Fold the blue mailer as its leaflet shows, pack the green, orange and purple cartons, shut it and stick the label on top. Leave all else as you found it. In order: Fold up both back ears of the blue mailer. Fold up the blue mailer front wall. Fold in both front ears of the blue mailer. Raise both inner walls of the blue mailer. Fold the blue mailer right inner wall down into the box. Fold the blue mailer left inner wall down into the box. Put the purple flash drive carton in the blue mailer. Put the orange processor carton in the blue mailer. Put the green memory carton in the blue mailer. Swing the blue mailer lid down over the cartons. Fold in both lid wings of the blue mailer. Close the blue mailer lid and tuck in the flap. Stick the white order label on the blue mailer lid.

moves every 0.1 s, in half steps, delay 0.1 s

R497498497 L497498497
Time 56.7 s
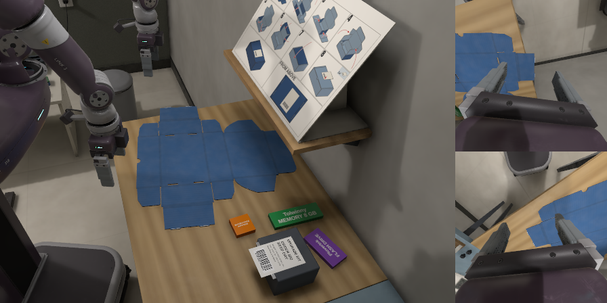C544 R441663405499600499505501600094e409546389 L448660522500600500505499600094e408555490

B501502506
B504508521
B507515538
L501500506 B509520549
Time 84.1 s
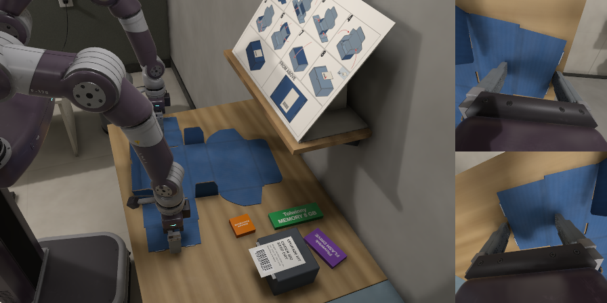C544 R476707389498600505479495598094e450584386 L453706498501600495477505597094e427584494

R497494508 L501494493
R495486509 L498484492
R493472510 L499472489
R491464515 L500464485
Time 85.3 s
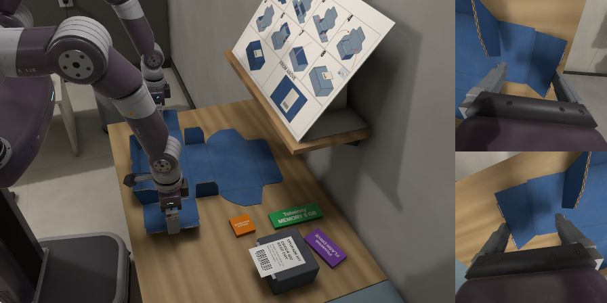C544 R475694395499600504478496598094e446573389 L455693493501600496478504597094e424573489

R495506504 L498504496
R499516494507500501500 L496514506493500499500
R502528479511500504500 L493522519490500498500
R503532472518502505500 L492528526481500498500
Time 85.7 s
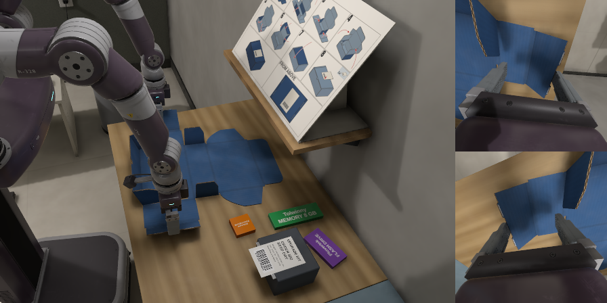C544 R476696393499600506478494597094e447576386 L454694495502600494478506597094e424575491

R504528470527502505500 L491526528473500495500
R503522479531500505500 L494522520470500492500
R498518492529500506500 L496516506472500491500
R495508509519500502500 L500508491481500493500
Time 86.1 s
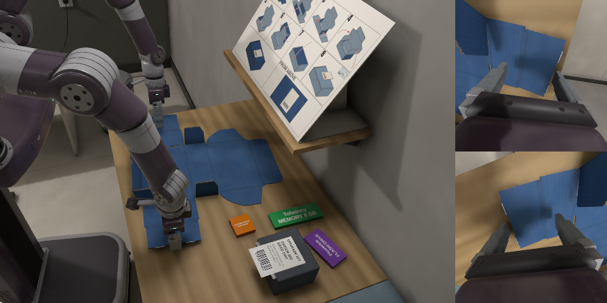C544 R477702388494597525479474594094e449585375 L453700500505597475479526594094e421584502

R494496520 L504498480
R493476519503500501500 L502478481497500499500
R491458519505500502500 L500456480496500500500
R490442527507500501500 L501440473493500499500
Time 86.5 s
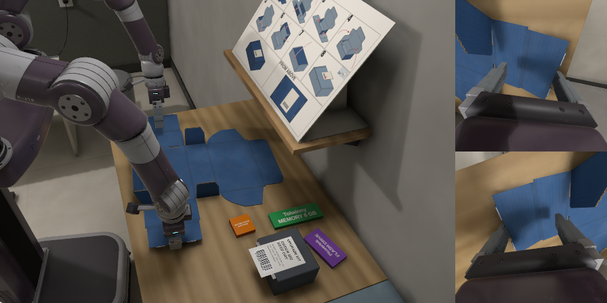C544 R476699391493595531480469593094e448581376 L454697497508595470479531593094e419580500

R491430528505500502486 L503430468493500499486
R491428533 L506430464
R489434538503500501480 L507436462498500501480
R487442543 L509442458
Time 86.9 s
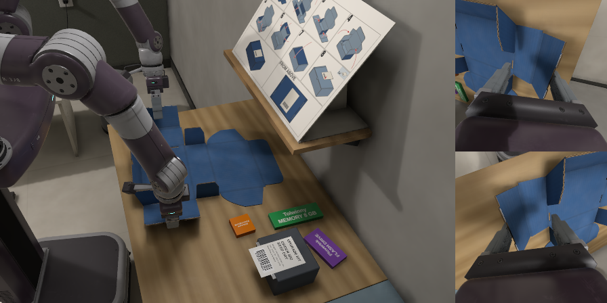C544 R475685398493594533480466592066e442569380 L455683490508594467479534592066e416569495

R486450551501498502490 L510450449498502501490
R486458559 L512458440
R483466569502500499500 L513466432
R482476576 L516476424
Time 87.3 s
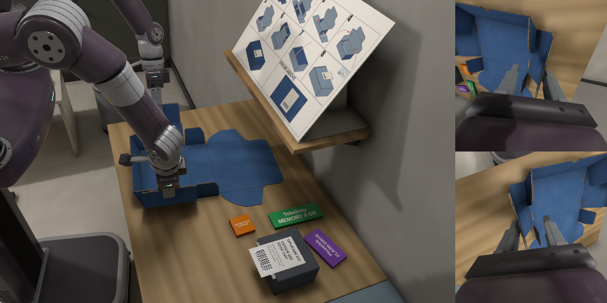C544 R472675410492594533480466592050e437561388 L458673478508594467479534592050e414562487

R481486579 L517486422
R481496575 L514496425
R485502562 L511504438
R489504543 L507506457
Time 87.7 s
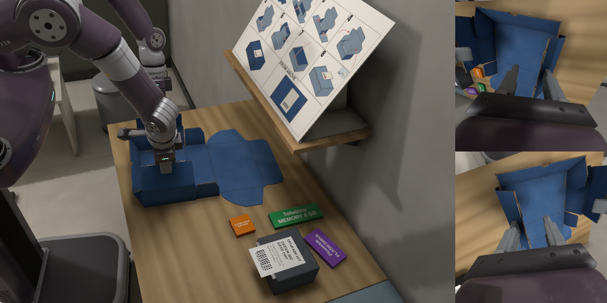C544 R468673426493594533480466592050e435560398 L462671462508594467479534592050e416561478

R492502526 L504504474
R495500513 L502502486
hold
hold
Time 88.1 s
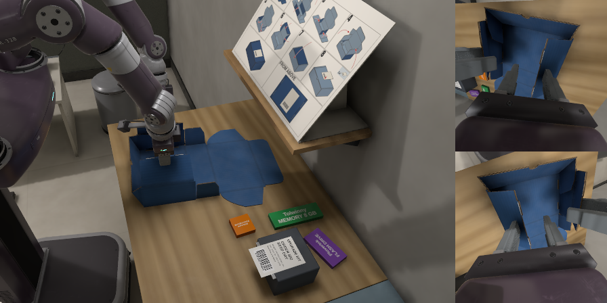C544 R467673431493594533480466592050e435561400 L463672457508594467479534592050e417562476

hold
R507494457497500499500 L489494543504500500500
R516492416493500499500 L479490584509500500500
R520498405488500497500 L477496594512500503500
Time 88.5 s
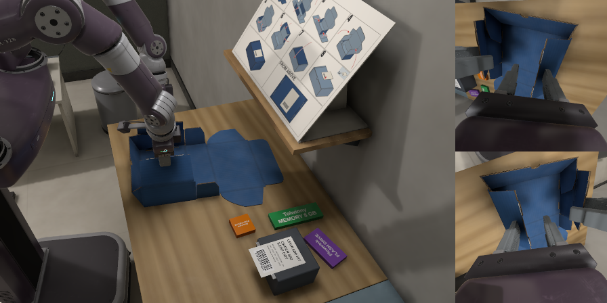C544 R469673425493594532480467592050e435560395 L462671463508595469479532592050e415561480

R520504405483500497500 L476504592516500506500
R518496410480500496500 L478496587520500504500
R513482432480500496500 L485482573519506502540
R495474504482494495500 L517474536518540496540
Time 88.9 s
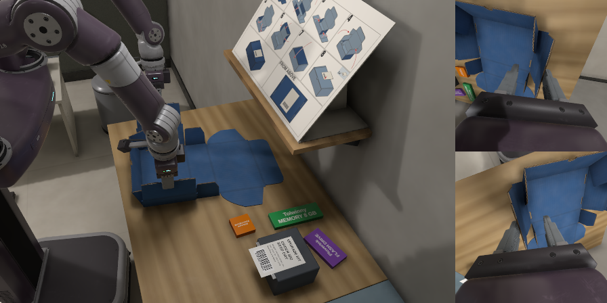C544 R473672405495598521479478595050e435557388 L457670483505598479479521595051e413558486

R478478581486488493500 L555478499516576492528
R471502615488486492500 L574496484514592491500
R474528615490488492540 L579514481514592491500
R477560599492494493540 L574530479512590492500
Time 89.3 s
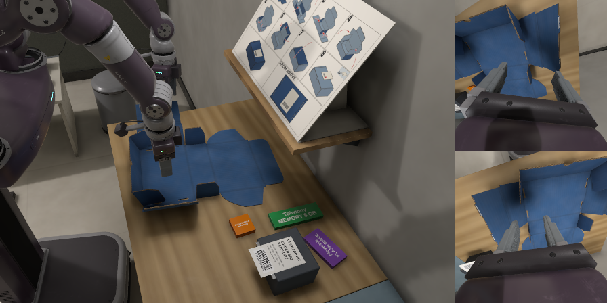C544 R469671422499599510470490595050e432557404 L469668483501599489535510593093e422563482

R481588577494500492536 L566542481510592493500
R487610552495508489500 L554558484510590493500
R493616532497514488500 L538568487511586495500
R495596518498514492500 L521560493507568497500
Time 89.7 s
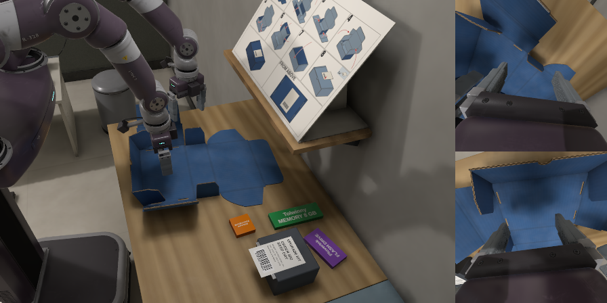C544 R466692437506600504472498596094e436574419 L483679479500600497586502550093e432577478

R496564506499510494500 L507542497505544497500
R497532499500506496500 L500520500503522497500
L497504499
hold
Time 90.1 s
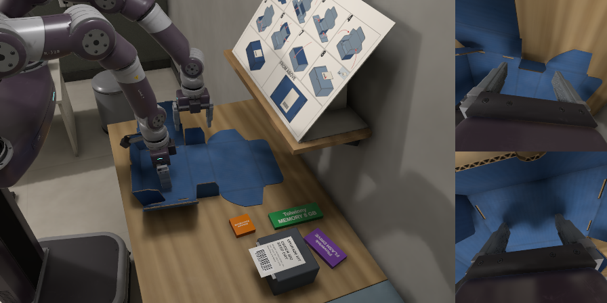C544 R466704438509600502479500598094e437582422 L485687479500600500597500523093e434582477

L499498498500500500500
hold
R497500499
L498498501
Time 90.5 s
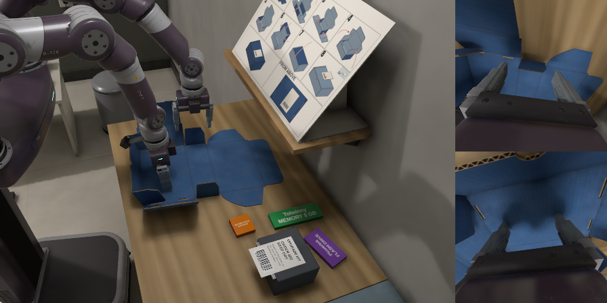C544 R466704438510600502479500598094e437582421 L485687478500600500597500523093e434582477

R499500498 L497502499
R502508495 L498518496
R503516492 L501534493500498500500
R502518495 L499540494
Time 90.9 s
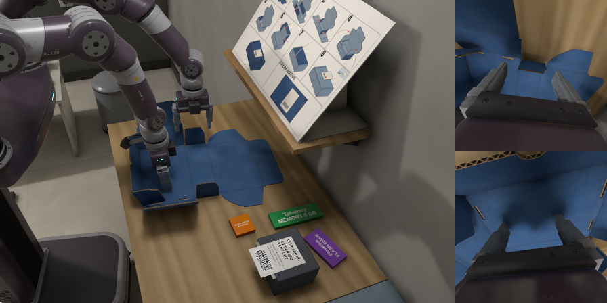C544 R466705438510600502479500598094e438584421 L485690478500600500597500523093e436585477

R499514498 L496536495
R498514501502498499500 L492522497
R498518501 L490506498
R498520501 L489494496
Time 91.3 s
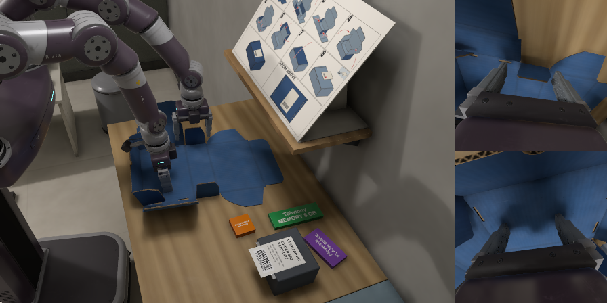C544 R466706437510600502479500598094e438584421 L484697477500600500597500524093e436589477

L488486497
L480476496e481474498
L473470495e476468496
L468470493
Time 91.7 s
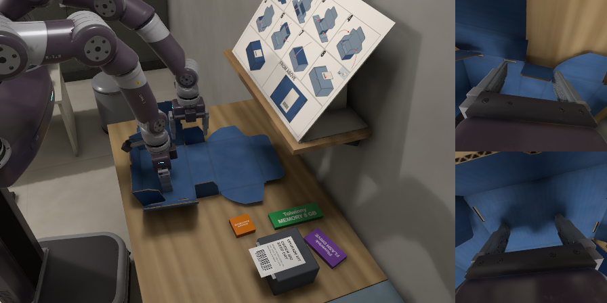C544 R466706437509600502479500598094e439584421 L481693476501600500597499524093e433583476

L464472493498502505500
L459476492498504510500
L457480493498506514500
L455488492498506514500
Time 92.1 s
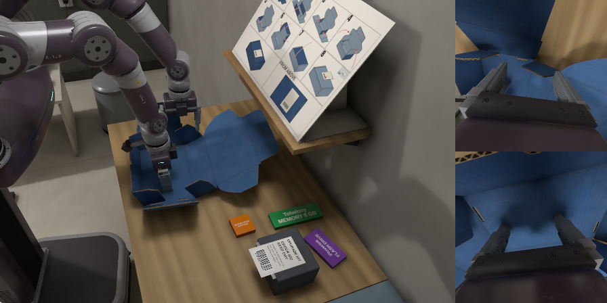C544 R466706437509600502479500598094e439585421 L474687475498600499598502522094e429577476

L453494493497506512500
L453500493497504512500
L455504492497502512500
L454508490497502517500
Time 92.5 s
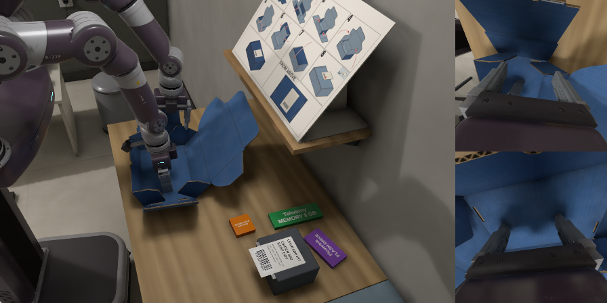C544 R466706437509600502479500598094e439585421 L465684473492600498598508518093e426573475

L458512491496500520500
L466514494496500520500
L476512496497500517500
L488510497497500512500
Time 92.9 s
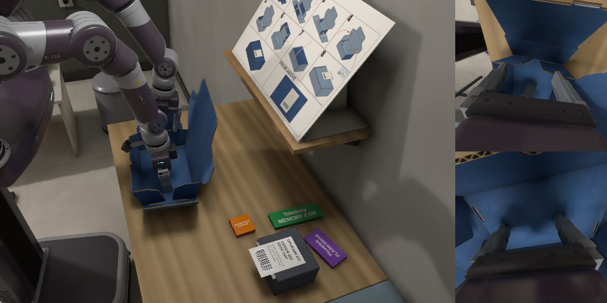C544 R466706437510600502479500598094e439585421 L457685472482598496597518517092e427574475

L496508500
hold
hold
L500516500502500490500
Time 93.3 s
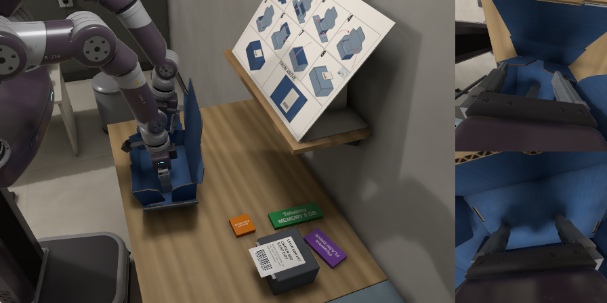C544 R466706437510600502479500598094e439585421 L456686471479598495596521517092e427574475

R498516501502498499466 L500522500504500480500
R497498499 L502520499504500485500
R498478496 L504518500502498495500
R503448497 L509514500500498500500
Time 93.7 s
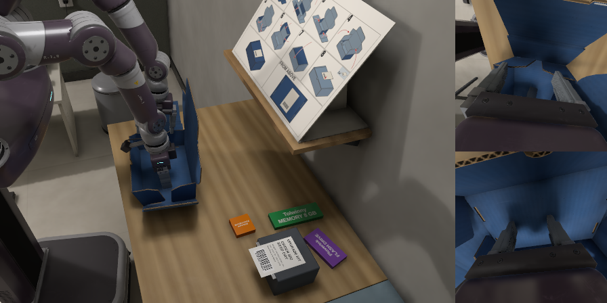C544 R466705437510599502478500598060e438583421 L456687471492600498598509518091e424572474

R499426489502500499500 L507516501499496503497
R504410470506496495500 L507518501499496503500
R511398447510492489500 L505518502501496502492
R516406420508494483500 L507520501502494499500
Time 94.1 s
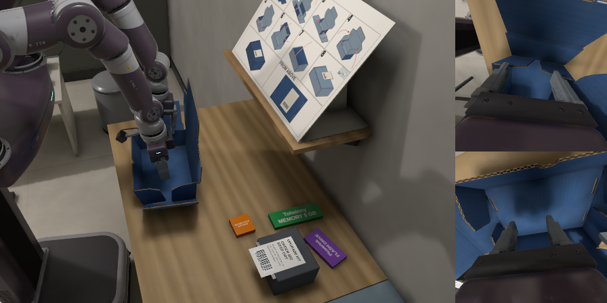C544 R466688432513599506476497597060e433565412 L458688471494600498598507520079e424572474

R522424400503500479460 L506518499501494497493
R529446385501504478460 L504520500500494496500
R531468376497508479460 L503518501500496496495
R534488368495512480481 L501520502501496497500
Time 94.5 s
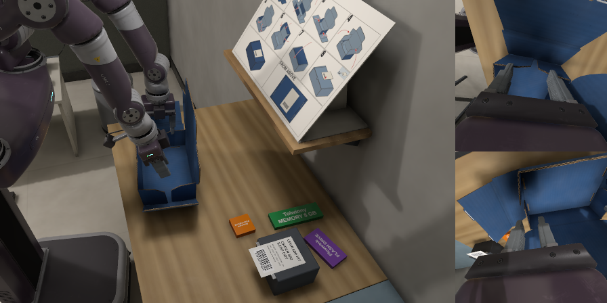C544 R471673411529595510476498597005e429554396 L459689471498600499597502524064e424573473

R535508365494512478500 L500518500501496497497
R532540382496506478500
R526564409503500477500
R514568449506496484500
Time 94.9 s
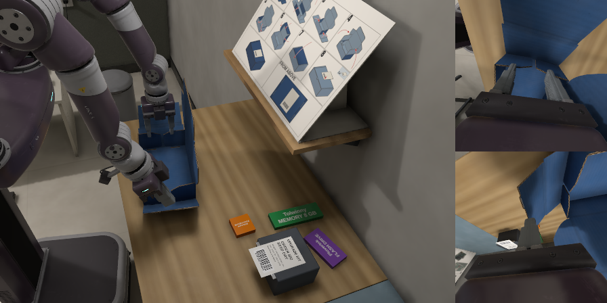C544 R477679385544590507481502598000e435562380 L460689471500600500597500526060e424573473

R504558485505496491500
R500532500
R498508501499500498500 L496516502498500501497
hold
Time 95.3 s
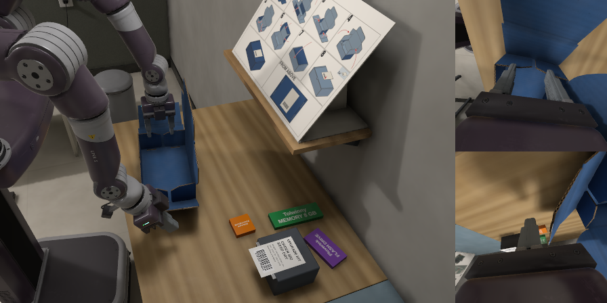C544 R479689381549587511478499598000e439570376 L460689471500600500596500526060e424573473

R501500502
R501500502
hold
hold
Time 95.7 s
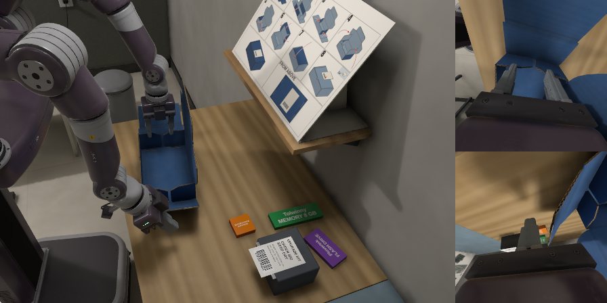C544 R479689381549587511478500598000e439570376 L460689471499600500596501526057e424573473

R493474532500502500500 L496514502499500498500
R486452561 L496512502499500498503
R483450567500502500500
R486460561 L496512502500500500504
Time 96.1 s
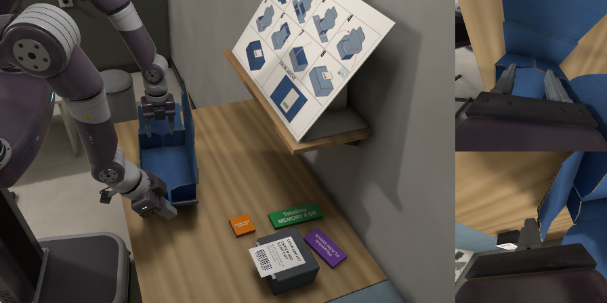C544 R476681391549587510480500598000e434563385 L460689471500600500597500526060e424572473

R489472558
R488482556 L496512500500502500503
R489490549
R491496542500500500510
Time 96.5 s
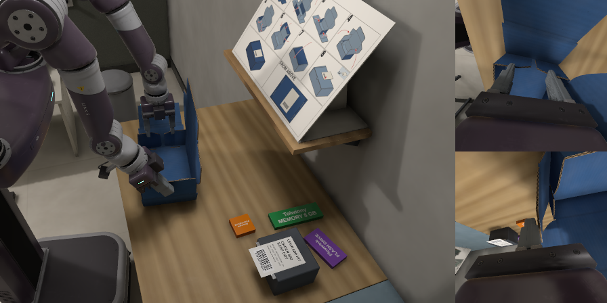C544 R474676402549587510480500598000e429559393 L460689471500600500597499526065e423572473

R492498539500498500508
R492502539502498499530
R493512536
R494526534501500502530
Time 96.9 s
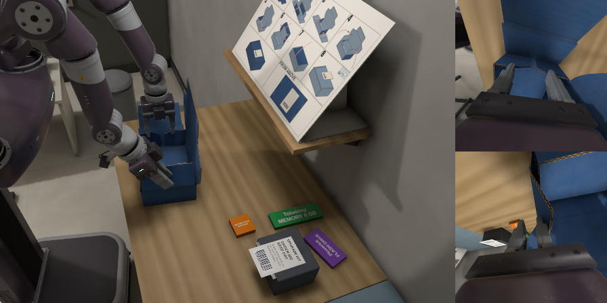C544 R472677410549586510480500598030e429560399 L460689471500600500597499526065e423572473

R495546533505500502500
R500556533512500503518
R503552530515498504500
R503540525512498503500
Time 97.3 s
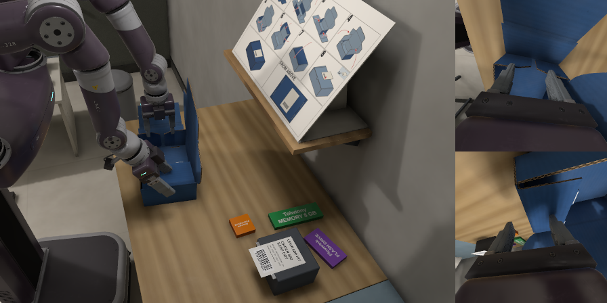C544 R472688417547587516480493598071e434570404 L460689471500600500597499525065e423572473

R504528518507500501500
R503522512503500501486
R505524502
R508528494500500500481
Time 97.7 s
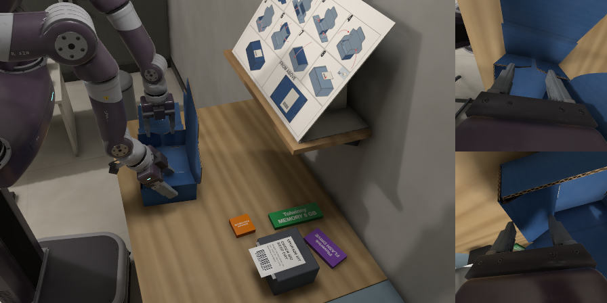C544 R473694420547586519480489597057e437575405 L460689471501600500597499525065e423572473

R509530491497500499500
R509530491495500498491
R509526491492500497500
R507520490489500496491
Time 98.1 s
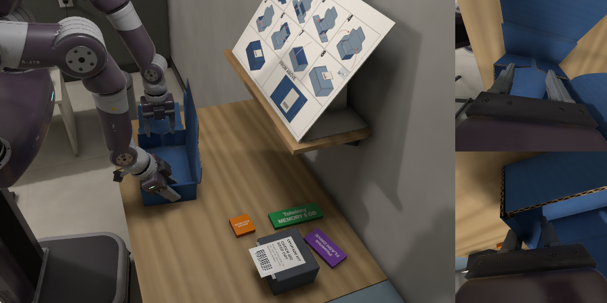C544 R476701418547586517479492598039e439581405 L460689471500600500597499525065e423572473

R505512491488500497500
R501506488488502499494
R501504488
R501502488496502500492
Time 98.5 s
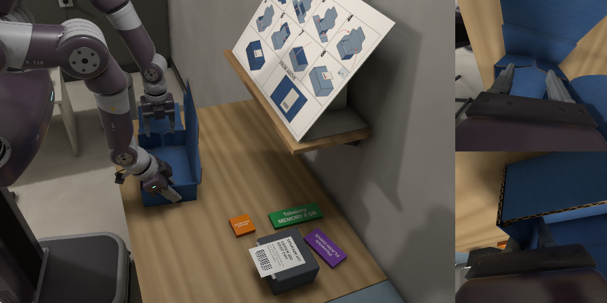C544 R476701418549587512479498598028e439582407 L460689471500600500597500526065e423572473

R501500488
R500500491496500500490
R501500493
R500500496496502500493
